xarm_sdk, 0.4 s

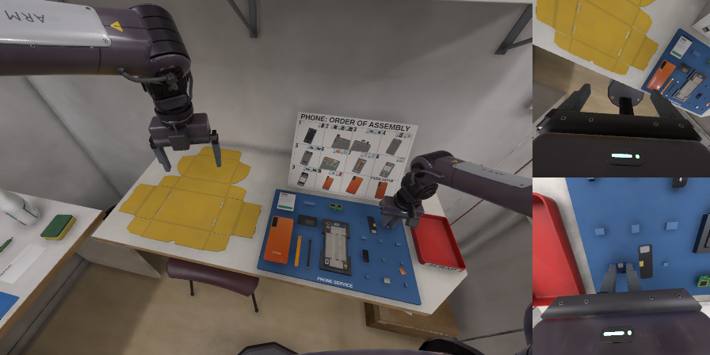R 472 -490 29, 0 0 -100, 33 94 0, 17. L 536 111 339, 0 0 -100, 0 -100 0, 110. Base. Camera 136 -13 704, 67 -9 -74, -13 -99 0
right.set_servo_cartesian([471.9, -490.2, 29.1, 179.8, 0.0, 160.6])
right.set_gripper_position(134)
left.set_servo_cartesian([536.3, 111.0, 338.6, -179.9, 0.1, 0.0])
left.set_gripper_position(850)
base.move(0.0, 0.0, 0.0)

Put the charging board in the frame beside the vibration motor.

right.set_servo_cartesian([471.2, -491.1, 28.8, 179.8, 0.0, 160.6])
right.set_gripper_position(57)
left.set_servo_cartesian([536.1, 111.1, 338.7, -179.9, 0.2, 0.0])
base.move(-0.2, -0.1, 0.0)
